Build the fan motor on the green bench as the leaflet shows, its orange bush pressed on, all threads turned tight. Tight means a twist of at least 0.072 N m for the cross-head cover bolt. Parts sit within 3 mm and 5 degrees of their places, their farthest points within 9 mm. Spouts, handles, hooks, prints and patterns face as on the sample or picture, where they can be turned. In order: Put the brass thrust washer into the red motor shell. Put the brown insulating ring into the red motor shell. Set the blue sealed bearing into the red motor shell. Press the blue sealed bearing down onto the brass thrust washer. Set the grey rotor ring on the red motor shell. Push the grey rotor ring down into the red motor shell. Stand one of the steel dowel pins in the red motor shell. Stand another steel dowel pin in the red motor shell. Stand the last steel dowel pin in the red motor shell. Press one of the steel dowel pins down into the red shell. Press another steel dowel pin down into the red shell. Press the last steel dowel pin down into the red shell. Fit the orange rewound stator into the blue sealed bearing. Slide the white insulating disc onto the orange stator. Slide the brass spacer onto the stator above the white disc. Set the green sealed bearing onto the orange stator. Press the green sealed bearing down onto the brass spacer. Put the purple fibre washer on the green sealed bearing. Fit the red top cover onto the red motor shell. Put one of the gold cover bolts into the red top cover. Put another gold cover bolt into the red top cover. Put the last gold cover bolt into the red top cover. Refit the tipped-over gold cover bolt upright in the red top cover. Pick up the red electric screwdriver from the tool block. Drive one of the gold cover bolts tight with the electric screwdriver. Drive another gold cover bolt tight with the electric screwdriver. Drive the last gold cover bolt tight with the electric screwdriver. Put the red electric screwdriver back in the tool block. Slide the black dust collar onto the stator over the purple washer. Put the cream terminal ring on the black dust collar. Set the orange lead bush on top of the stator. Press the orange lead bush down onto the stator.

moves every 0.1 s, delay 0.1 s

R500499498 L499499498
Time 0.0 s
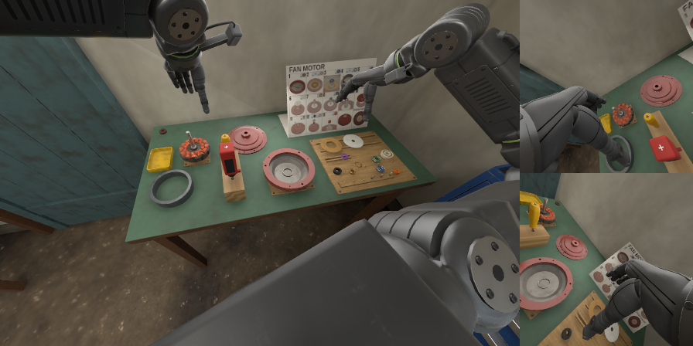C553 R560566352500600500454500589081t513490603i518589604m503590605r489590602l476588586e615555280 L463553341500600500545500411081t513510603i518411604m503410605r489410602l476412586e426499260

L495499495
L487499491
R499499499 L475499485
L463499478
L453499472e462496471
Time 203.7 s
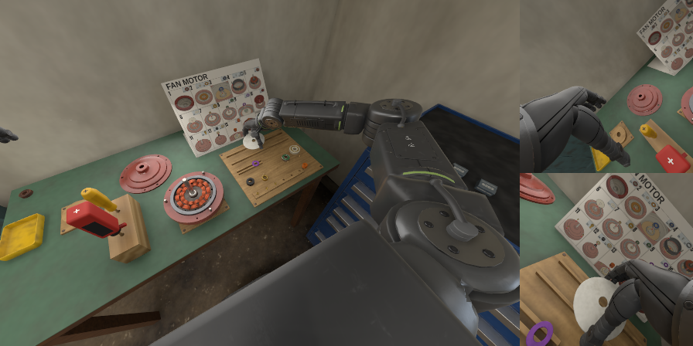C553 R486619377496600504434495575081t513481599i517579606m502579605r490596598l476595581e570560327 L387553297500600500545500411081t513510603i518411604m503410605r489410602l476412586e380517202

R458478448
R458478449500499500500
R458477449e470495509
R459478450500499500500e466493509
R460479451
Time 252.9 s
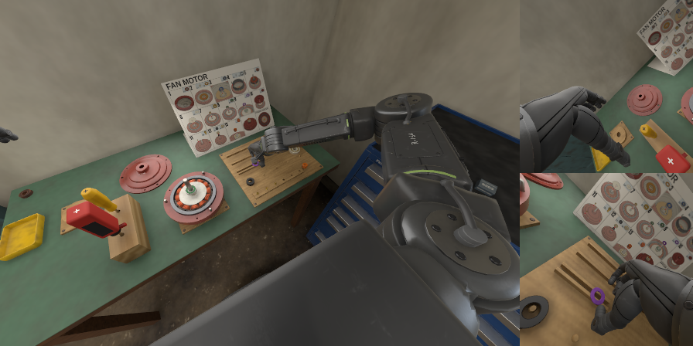C553 R495633362500600500446500584026t513513591i513566592m505536563r492533556l482533550e575558325 L387553297500600500545500411081t513510603i518411604m503410605r489410602l476412586e380517202

hold
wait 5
R499499499
hold
hold
hold
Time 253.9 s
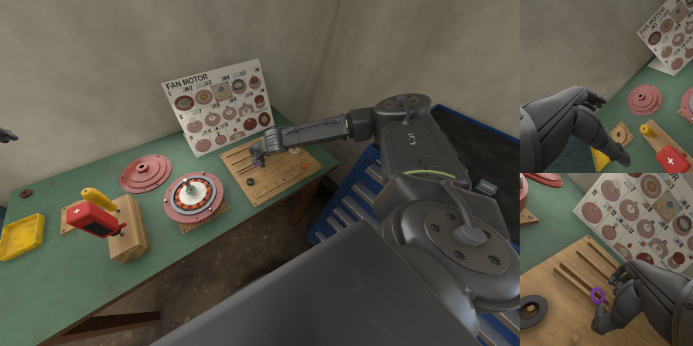C553 R495633363500600500446500584026t513513591i513566592m505536563r492533556l482533550e574558325 L387553297500600500545500411081t513510603i518411604m503410605r489410602l476412586e380517202

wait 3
R499504500
R498509501
R498512502
R498512501
R499509501
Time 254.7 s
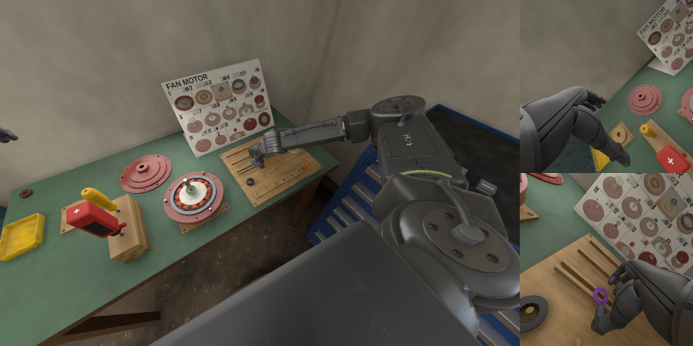C553 R494637363500600500446500584026t513513591i513566592m505536563r492533556l482533550e573560326 L387553297500600500545500411081t513510603i518411604m503410605r489410602l476412586e380517202

R500507500
hold
R500502499
hold
hold
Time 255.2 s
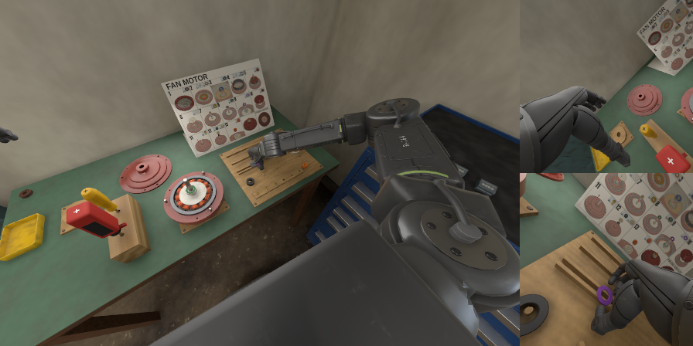C553 R494639363500600500446500584026t513513591i513566592m505536563r492533556l482533550e572561326 L387553297500600500545500411081t513510603i518411604m503410605r489410602l476412586e380517202

hold
Rt500502500i500497500
Rt501508500i501491500
Rt501510500i501493500
Rt500502499i500498499m500500498r500500498l500500499
Rt500500499i500500499m500500497l500500498
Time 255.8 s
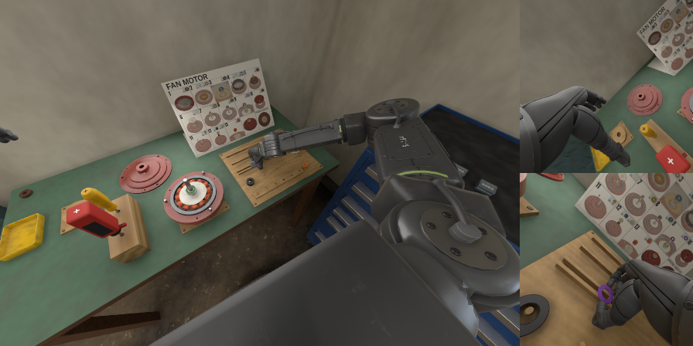C553 R493639363500600500446500584016t514520591i514560592m505536562r492533556l482533550e572561326 L387553297500600500545500411081t513510603i518411604m503410605r489410602l476412586e380517202

Ri500499499r500500497
Rt500501500m500500497l501500498
Rt500502500i500498500r500500498
Ri500498500m500500498r500501498l500501498
Rt500502500
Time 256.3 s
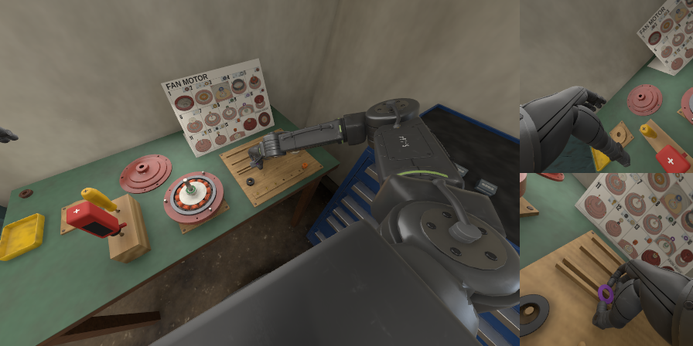C553 R493639363500600500446500584016t514519590i514559591m505537558r492534552l482533547e572561326 L387553297500600500545500411081t513510603i518411604m503410605r489410602l476412586e380517202

Rt500503499i500497499
hold
hold
R501491499
R500482498500499500500
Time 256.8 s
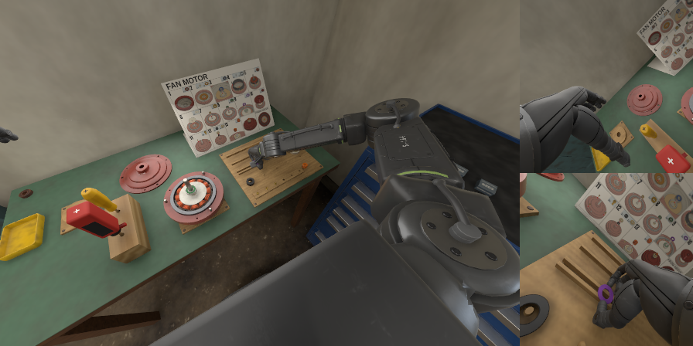C553 R494639363500600500446500584015t514520590i514558591m505537558r492534551l482534546e572561326 L387553297500600500545500411081t513510603i518411604m503410605r489410602l476412586e380517202

R493471494500498500500
R484466487500497500500e495483504
R472465478500497500500
R462467471500496500500
R455469466500496500500
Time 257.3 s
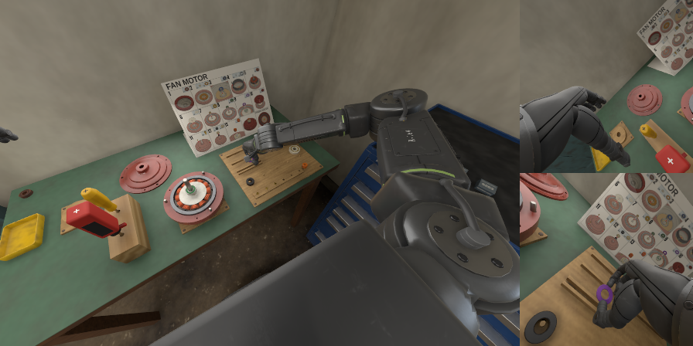C553 R486626358500600500443500582015t514520590i514558591m505537558r492534551l482534546e570555328 L387553297500600500545500411081t513510603i518411604m503410605r489410602l476412586e380517202

R452471464500495500500
R452471463500495500500e460489511
R452472463500495500500e456486510
R452473463500495500500
R453474464500496500500
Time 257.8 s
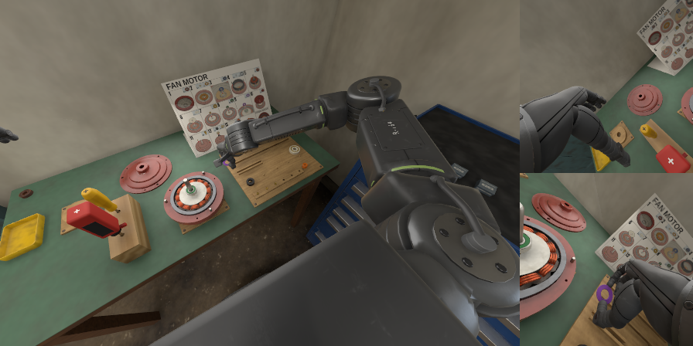C553 R464613341500600500437500577015t514520590i514558591m505537558r492534551l482534546e554551332 L387554297500600500545500411081t513510603i518411604m503410605r489410602l476412586e380517202

R456475466500496500500
R460477469500496500500
R465480472499496500500
R469483475e466491498
R473487479500498501500
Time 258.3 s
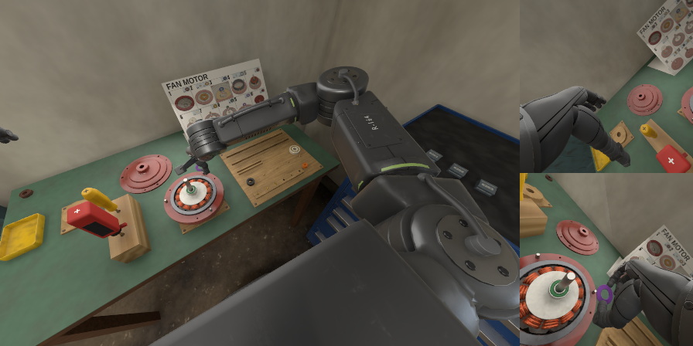C553 R449606331501600500433500575015t514520590i514558591m505537558r492534551l482534546e537548333 L387554297500600500545500411081t513510603i518411604m503410605r489410602l476412586e380517202

R477491482500498501500
R483496486
R489500490
R494502494
R498501497
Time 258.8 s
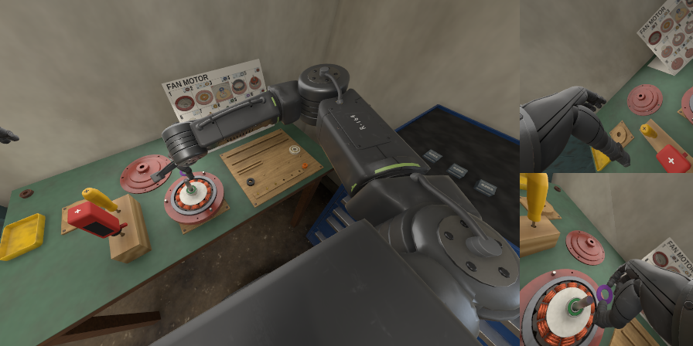C553 R442604325500600500432500573015t514520590i514558591m505537558r492534551l482534546e529547332 L387554297500600500545500411081t513510603i518411604m503410605r489410602l476412586e380517202

hold
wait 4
R503500500
hold
hold
hold
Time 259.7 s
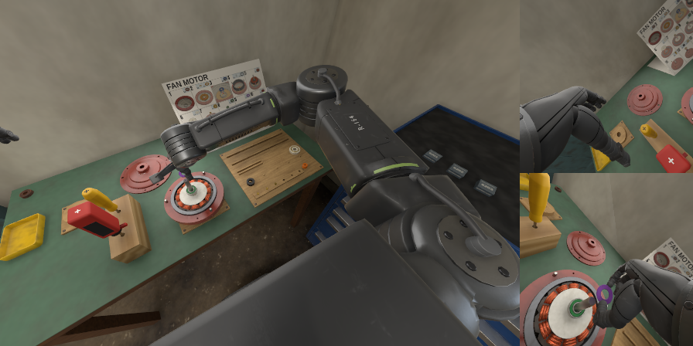C553 R442604325500600500432500573015t514520590i514558591m505537558r492534551l482534546e529547332 L387554297500600500545500411081t513510603i518411604m503410605r489410602l476412586e380517202

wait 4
R502500495499500499500e497495499
R502502491498500498500t501502500i500498500e496492499
R502504489e493491498
R502505489498500499500e493492498
R502506492
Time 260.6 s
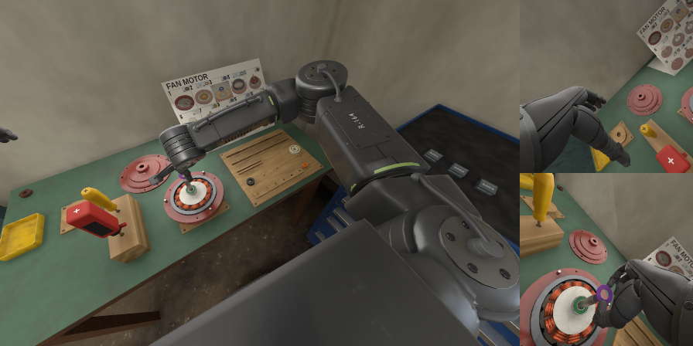C553 R442605322502600498432503573015t514520591i514558591m505537558r492534551l482534546e528544331 L387553297500600500545500411081t513510603i518411604m503410605r489410602l476412586e380516202

R502505496t500503499
R502504498
R502503499
R501503499
R501503500
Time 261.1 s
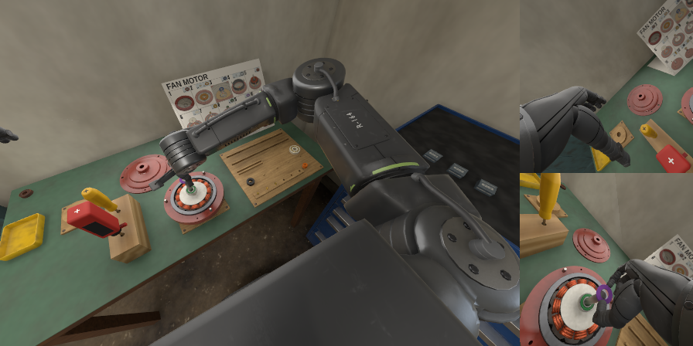C553 R442607321502600497432503573015t514520591i514558591m505537558r492534551l482534546e527545331 L387554297500600500545500411081t513510603i518411604m503410605r489410602l476412586e380517202

R501503500
R501503500
R501504500
R501504499
hold
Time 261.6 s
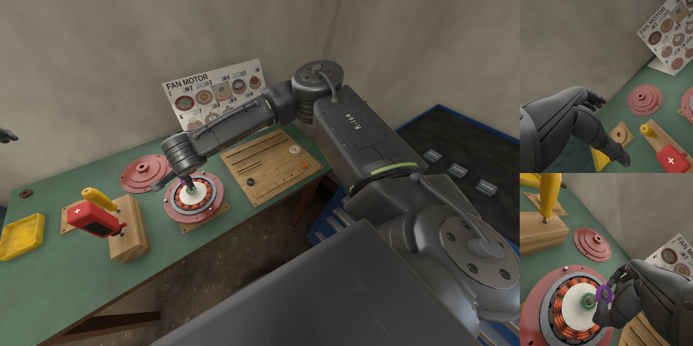C553 R442609321502600497432503573015t514520591i514558591m505537558r492534551l482534546e527546331 L387554297500600500545500411081t513510603i518411604m503410605r489410602l476412586e380517202

hold
hold
hold
R502502500496500505500
R502504500492500510500
R503507501489500515500
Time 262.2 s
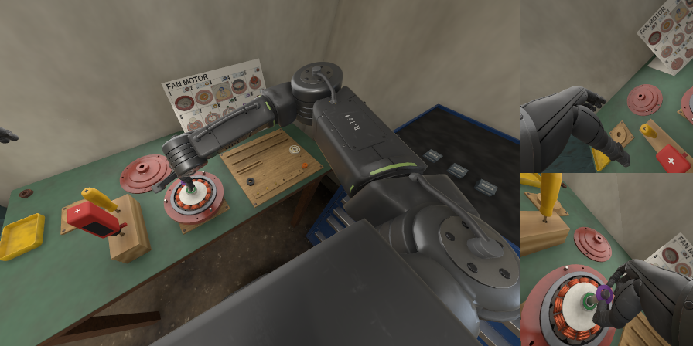C553 R442610321499600495432503573015t514520591i514558591m505537558r492534551l482534546e529548332 L387554297500600500545500411081t513510603i518411604m503410605r489410602l476412586e380517202

R503508501488501517500
R503509501488501516500
R503509501489500515500
R502511500492500510500
R501513499e506512499
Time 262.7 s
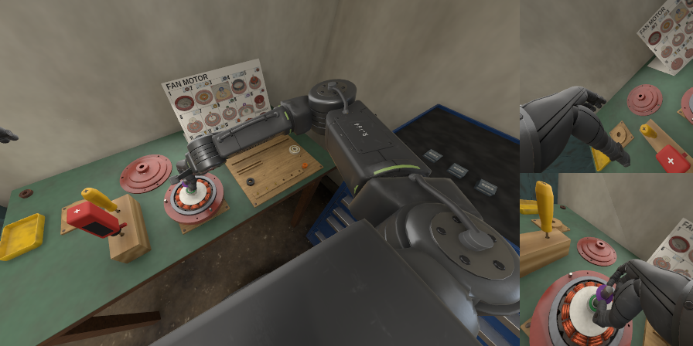C553 R442613321478595479432500573015t514520591i514558591m505537558r492534551l482534546e540557332 L387554297500600500545500411081t513510603i518411604m503410605r489410602l476412586e380517202

R500514499e500509499
R501515499500500501500e499508499
R501513499
R501510500
R501506500
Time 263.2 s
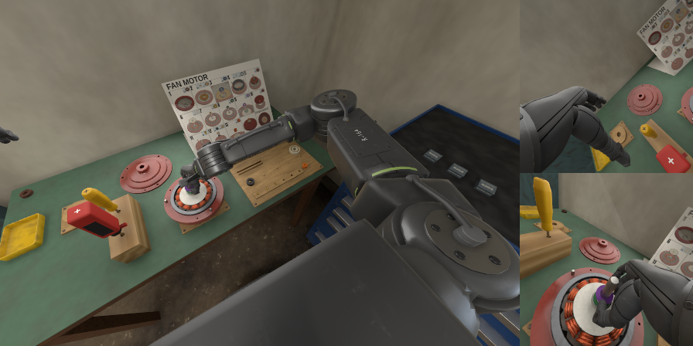C553 R442619321475594477432500573015t514520591i514558591m505537558r492534551l482534546e540560332 L387554297500600500545500411081t513510603i518411604m503410605r489410602l476412586e380517202

hold
hold
hold
hold
Rt500501500i500499500
Rt500499500i500501500
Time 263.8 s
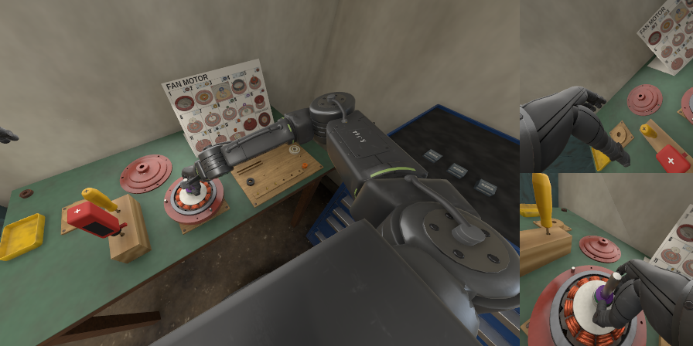C553 R442620321475594477432500573015t514520591i514558591m505537558r492534551l482534546e540561332 L387554297500600500545500411081t513510603i518411604m503410605r489410602l476412586e380517202

Rt500498500i500502500
Rt500498500i500502500
Rt500497500i500503500m500500501
Rt499496500i499504500m500500503r500500502l500500501
Rl500499502
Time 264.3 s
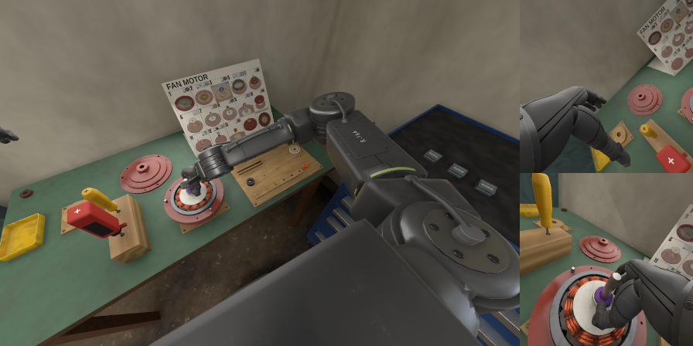C553 R442620321475594477432500573021t514516591i514562592m505536559r492534552l482534547e540561332 L387554297500600500545500411081t513510603i518411604m503410605r489410602l476412586e380517202

Rm500500503
Ri500501500m500500502r500499503l500499503
Rr500500502l500500501
Rm500500501l501500501
Rl501500501
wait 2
R501493499
R501486499
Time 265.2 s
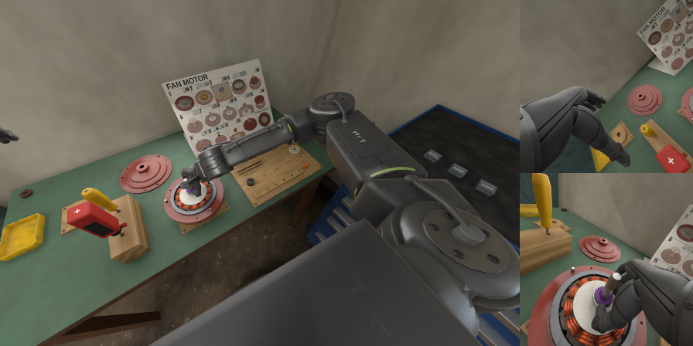C553 R442620321475594477432500573023t513515591i513564592m505536562r492534555l483533550e540561332 L387554297500600500545500411081t513510603i518411604m503410605r489410602l476412586e380517202

R501476499
R501470499
R501465499
R501464499e503476502
R501467500
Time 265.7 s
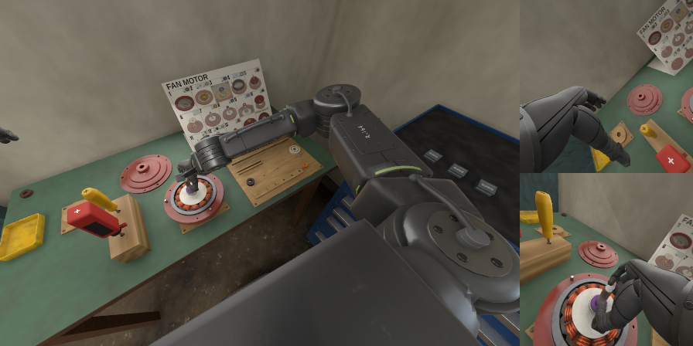C553 R442610321475594477432500573023t513515591i513564592m505536562r492534555l483533550e541554333 L387554297500600500545500411081t513510603i518411604m503410605r489410602l476412586e380517202

R501474499
R501483500
hold
hold
hold
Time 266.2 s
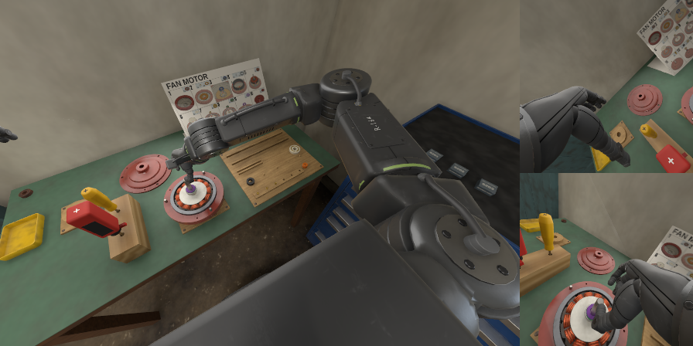C553 R442601321475594477432500573023t513515591i513564592m505536562r492534555l483533550e542549333 L387553297500600500545500411081t513510603i518411604m503410605r489410602l476412586e380516202

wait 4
Rt500500501i500501502m500500501
Rt501497506i500506508m500501510
Rt501488512i502516513m499510528
Rt502479512i505521511m499535540
Rt500479507i505518505m500547532
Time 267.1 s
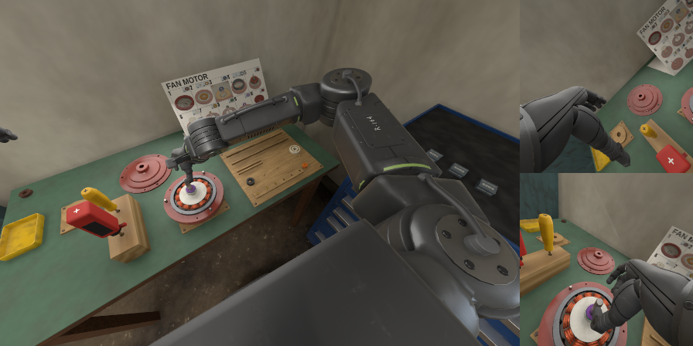C553 R442601321475594477432500573047t514504602i515580605m504545590r492534555l483533550e542549333 L387553297500600500545500411081t513510603i518411604m503410605r489410602l476412586e380516202

Rt499487501i505508500m501540515
Rt498494499i503503499m501525502
hold
hold
R502499499
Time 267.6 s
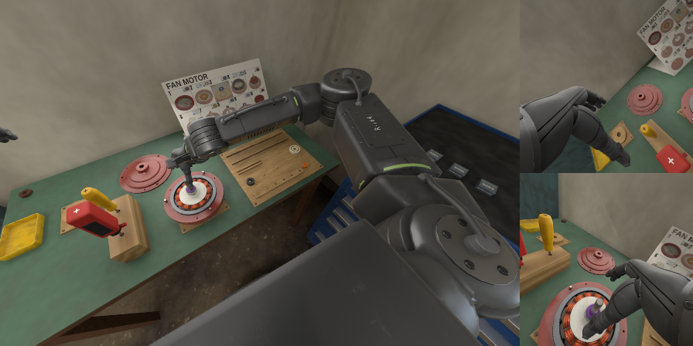C553 R442601321475594477432500573081t513490603i520587605m505589605r492534555l483533550e542549333 L387553297500600500545500411081t513510603i518411604m503410605r489410602l476412586e380516202

B500501500
R503499499 B501502500
R504500500 B501503500
R505500500 B501503500
R507500500 B502504500
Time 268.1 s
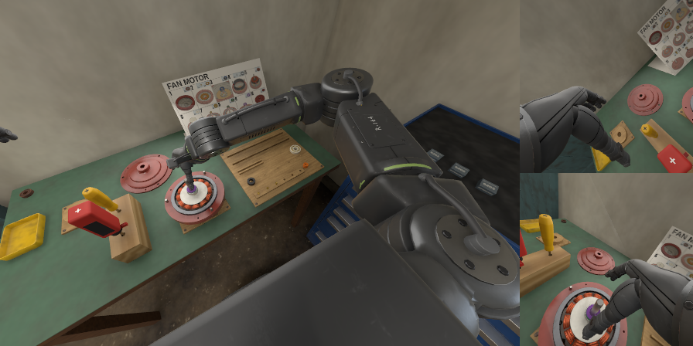C553 R443601321475594477432500573081t513490603i520586605m505589605r492534555l483533550e543549333 L387553297500600500545500411081t513510603i518411604m503410605r489410602l476412586e380516202

R509499500 B502505500
R509499500 B502507500
R510499500 B503507500
R511499500 B503508500
R512500501 B503509500
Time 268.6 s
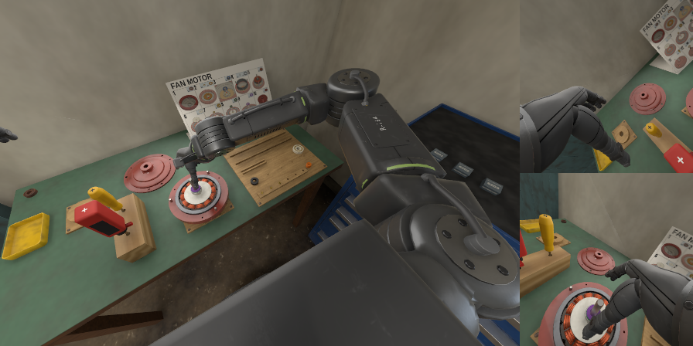C553 R446601321475594477432500573081t513490603i520586605m505589605r492534555l483533550e547549333 L387553297500600500545500411081t513510603i518411604m503410605r489410602l476412586e381516202

R514500501 B503509500
R514500501 B504510500
R516499501 B504511500
R516499501 B504511500
R517499501 B504512500
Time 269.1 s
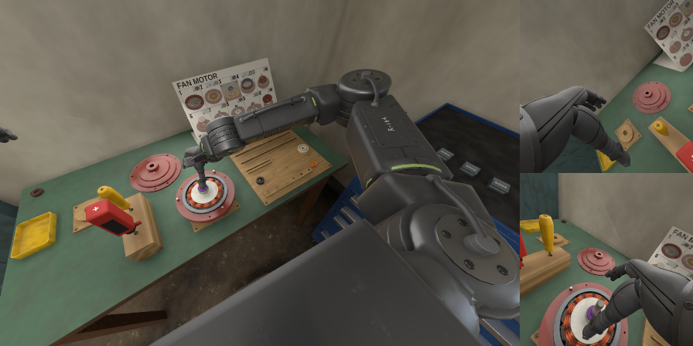C553 R452601322475594477432500573081t513490603i520586605m505589605r492534555l483533550e553549332 L387553297500600500545500411081t513510603i518411604m503410605r489410602l476412586e381516202

R518500501e518496498 B505513500
R519500502 B505513500
R519500502 B505513500
R520500502 B505514500
R521499501 B505515500
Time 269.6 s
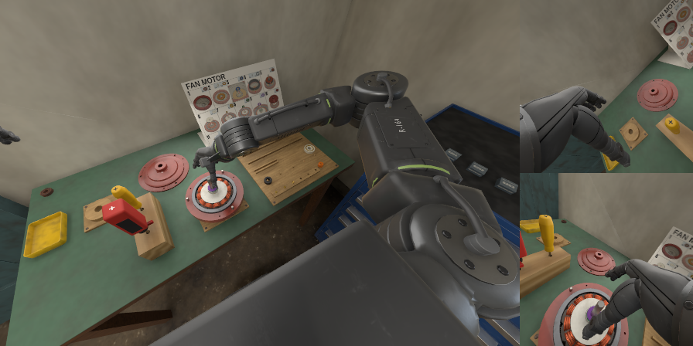C553 R459602323475594477432500573081t513490603i520586605m505589605r492534555l483533550e560549331 L387554297500600500545500411081t513510603i518411604m503410605r489410602l476412586e380517202

R521499501 B505515500
R521499501 B506515500
R522500502 B506515500
R523500503 B506516500
R523500502 B506516500
